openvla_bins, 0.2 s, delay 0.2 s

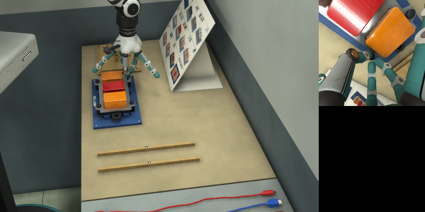R -115 -127 1652, -4 83 55, 9 -55 83, 12, tips 0 -14 147, 113 -37 129, 8 11 147, -8 11 147, -111 -36 131. Base. Camera 901, -3 -82 -57

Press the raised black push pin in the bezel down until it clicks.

128 128 128 128 128 128 5 128 129 128 128 128 128 127 127 128 128 128 129 128 128 128 128 128 128
